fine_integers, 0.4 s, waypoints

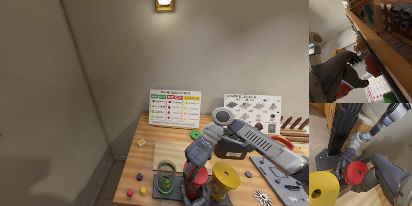R 361 -139 172, 0 -1 -100, -67 74 0, 83, tips 15 -1 124, 25 97 126, 5 98 125, -10 43 56, -22 42 51. L 355 -140 67, 98 1 -17, -1 100 0, 64, tips 15 -6 124, 21 -84 125, 4 -87 125, -12 -87 121, -27 -86 110. Base. Camera 121 8 615, 86 8 -50, 9 -100 0
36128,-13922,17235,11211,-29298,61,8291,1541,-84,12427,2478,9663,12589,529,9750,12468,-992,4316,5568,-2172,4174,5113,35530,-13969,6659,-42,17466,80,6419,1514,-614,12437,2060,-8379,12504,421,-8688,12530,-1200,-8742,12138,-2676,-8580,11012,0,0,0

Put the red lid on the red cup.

36126,-14026,16473,-601,-31313,159,6810,2051,6420,10728,2163,6363,12489,520,6452,11968,-1008,4299,5560,-2107,4091,5197,35633,-13942,6634,-65,17481,97,5519,1545,-1827,12333,2061,-7650,12456,422,-7945,12487,-1196,-8362,12138,-2788,-9064,10860,-2,5,4
